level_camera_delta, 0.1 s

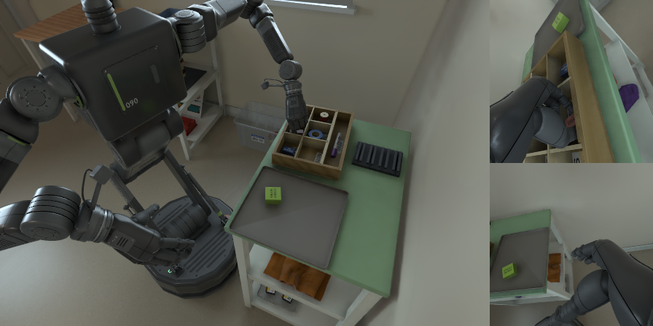R -186 535 305, 34 71 62, 70 26 -67, 96, tips 15 -12 123, 21 106 124, 4 106 125, -13 107 122, -28 104 102. L 159 738 828, 26 97 -4, 12 0 99, 12, tips 14 -28 124, 15 -64 125, 6 -45 62, -10 -43 56, -22 -42 51. Base. Camera 1565, -4 74 67, 100 5 0

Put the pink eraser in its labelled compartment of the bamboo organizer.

L500495500500500500502t500501500i500498500m500500501r500500501l500500500 B500500500
